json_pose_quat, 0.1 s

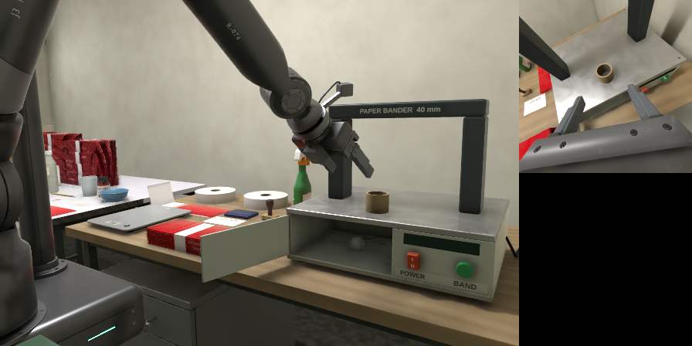R 355 551 236, 19 74 -65, 97 -26 -1, 80. Camera 662 -183 343, -57 81 -14, 82 58 -2
{"arm": {"position": [0.355, 0.551, 0.236], "rotation": [0.258, -0.721, -0.552, -0.331], "gripper": 0.080}}

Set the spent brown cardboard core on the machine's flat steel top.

{"done": true}
